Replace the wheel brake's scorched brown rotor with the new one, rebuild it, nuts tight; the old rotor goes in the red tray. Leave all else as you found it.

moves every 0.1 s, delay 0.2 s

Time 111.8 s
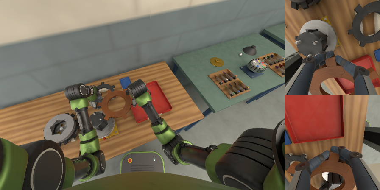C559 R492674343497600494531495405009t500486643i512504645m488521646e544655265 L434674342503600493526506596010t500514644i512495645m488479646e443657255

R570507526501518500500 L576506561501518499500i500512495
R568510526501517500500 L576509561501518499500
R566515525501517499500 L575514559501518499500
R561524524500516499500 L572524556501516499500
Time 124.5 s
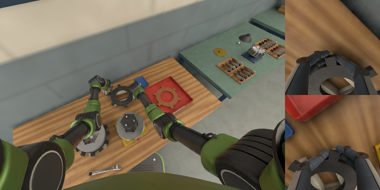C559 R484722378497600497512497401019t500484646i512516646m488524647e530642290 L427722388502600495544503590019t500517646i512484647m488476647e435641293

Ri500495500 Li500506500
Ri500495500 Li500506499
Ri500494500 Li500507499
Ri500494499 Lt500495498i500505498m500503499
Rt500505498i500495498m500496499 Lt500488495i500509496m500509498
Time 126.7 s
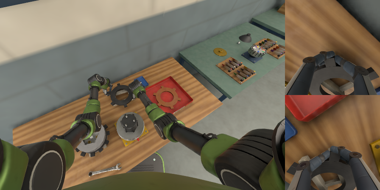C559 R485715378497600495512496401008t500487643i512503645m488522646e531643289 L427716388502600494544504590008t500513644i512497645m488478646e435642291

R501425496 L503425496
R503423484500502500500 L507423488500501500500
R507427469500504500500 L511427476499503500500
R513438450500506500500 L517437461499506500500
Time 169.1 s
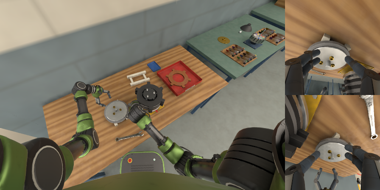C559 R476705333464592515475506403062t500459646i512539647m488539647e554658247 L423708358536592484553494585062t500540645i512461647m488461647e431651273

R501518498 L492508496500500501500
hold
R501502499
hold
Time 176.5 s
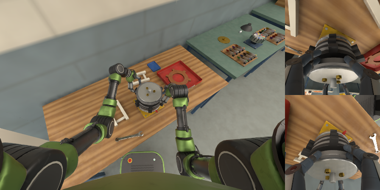C559 R537683355469595510469500405058t500463645i512536647m488541647e555658250 L490686377535591479556497583058t500539646i512464647m488462647e451645288

R492499501 L510501493
R492502501 L510504493
R492503501 L510505494
R492504502 L510506495t500499500
R492504502 L510506495t500499499m500513498
R492503502
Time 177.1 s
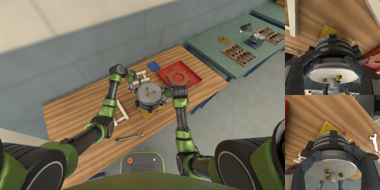C559 R537685355469595511469500405058t500463645i512536647m488541647e555658249 L490687377536591479556497583058t500539646i512464647m488463647e451645288

Rt500502500m500495499
Lt500498500
hold
Ri500499500
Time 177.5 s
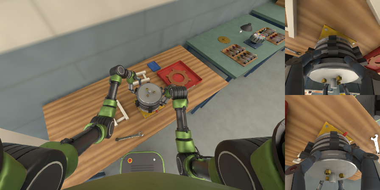C559 R537687355469595511469500405059t500463645i512536647m488541647e555658249 L490689377535591479556497583059t500539645i512464647m488463647e451645288

Lt500497501
R492497501t500501500m500495500 L509499494t500507501i500491500m500503499
R492500501t500499500i500502500m500496500 L509502494t500518501i500482500m500492501
R494502500t500498500i500503500m500498500 L507503495t500528500i500475500m500483501
R499502498t500497500i500504500 L501502498t500540496i500478500m500467500
R505501495t500497501 L495500501t500538492i500483500m500469499
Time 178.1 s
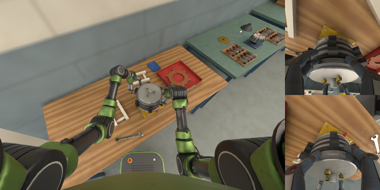C559 R537688355469594511469500405059t500462645i512536647m488540646e555658249 L491690377536591479556497583082t500551646i512448647m488456647e451645288

R511499493t500497501 L486498506t500518496i500488500m500477498
R513494492 L484494507t500499501i500491499m500491498
R510487495t500500499 L489489504t500491505m500499500
R508480496500501500500t500501500 L495479501m500502501
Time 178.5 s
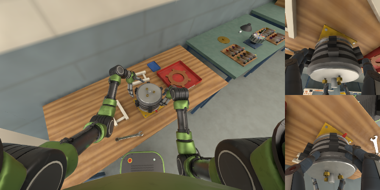C559 R540688354467594511470501405063t500459646i512539647m488539646e556658247 L489690379537590478557497582126t500583642i512428647m488424646e450644290

R509474495500502499500 L499468499t500496502i500499500
R522480492499507496500 L504462495501507504500
R541496486497514492500 L511461488501519510500m500501500
R559514480494521489500 L518465481503530517500
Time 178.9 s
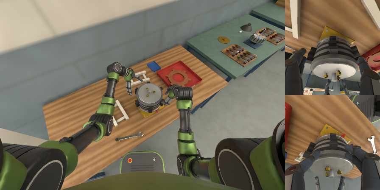C559 R543681353468594512468501405062t500460646i512539647m488539646e556658248 L487682379536591478558497581126t500575646i512426646m488425647e450643291

R572526476492525487500 L522471476505538521500
R578531474491527486500 L525475473508542522500
R581532474490528486500 L525478471510543521500
R577530475489527487500 L524479472512543520500
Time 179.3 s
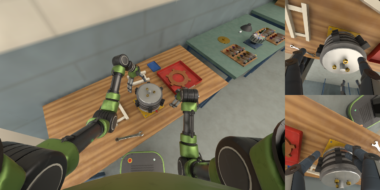C559 R564687347483598511446500416062t500460646i512539647m488539646e555658243 L493672373508596474583508556126t500575646i512426647m488426647e457640295

R569528477489524489500 L522481473513541518500
R555524482491519491500 L518487476512534514500
R537520487494513494500 L513494482509525510500
R521515493 L508500489505515505500
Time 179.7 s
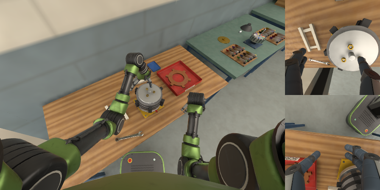C559 R586696340497600502426499433062t500460646i512539647m488539646e555658244 L499667365479597491596522517126t500575646i512426647m488426647e465641292

L503502494
hold
R500500499500501499500
L499499499500500500500
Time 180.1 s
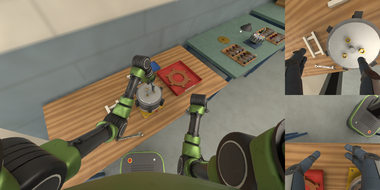C559 R592700338499600500422500438062t500460646i512539647m488539646e555658245 L502667363474597499596526505126t500575646i512426647m488426647e466642290

hold
hold
hold
hold
R498499499
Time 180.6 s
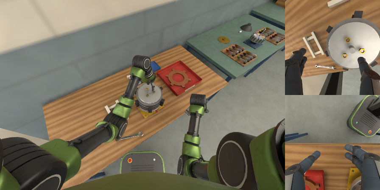C559 R592700338500600500421500438062t500460646i512539647m488539646e555658245 L502667363474597498596526505126t500575646i512426647m488426647e466642290

R497499499 L498499498
hold
hold
L498500499
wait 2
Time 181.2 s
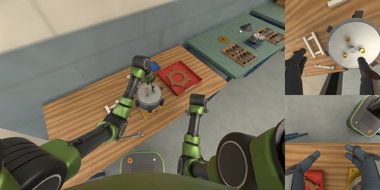C559 R591700338500600500421500438062t500460646i512539647m488539646e555658244 L501667362474597498596526505126t500575646i512426647m488426647e466642289

L499499499
R499496499e500497502 L499496499e500496500
R499489499e500490502 L499489499e500490500
R499480499e500482502 L499480499e500481501
R499471499e501476502 L499471499e501475501
R499467499e501473503 L499467499e501471502
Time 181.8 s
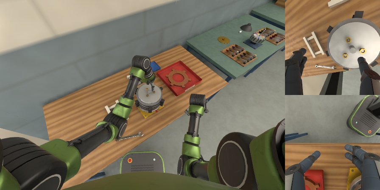C559 R591700338500600500421500438062t500460646i512539647m488539646e555658244 L501666362474597498596526505126t500575646i512426647m488426647e466642289

R499467499e501472503 L499467498e501471502
R499469499e501472502 L499469498e501471501
R499471499e500472502 L499471499e500471500
R500471499e500472502 L499471499e500471501
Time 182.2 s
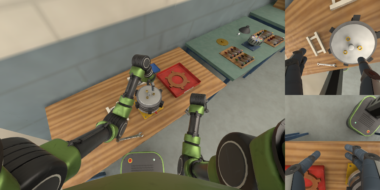C559 R591699338500600500421500438062t500460646i512539647m488539646e555658245 L501665362474597499596526505126t500575646i512426647m488426647e466642290

R500472499e500472502 L499472499e500471500
R500473499e500472501 L499473499e500472500
R499477499e500472500 L499478499e499473498
Re500480500 L499486499e499481498
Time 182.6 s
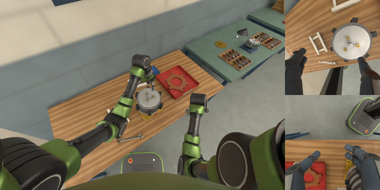C559 R591699338500600500421500438062t500460646i512539647m488539646e555657245 L501665362474597498596526505126t500575646i512426647m488426647e466640290

hold
hold
L500498499
hold
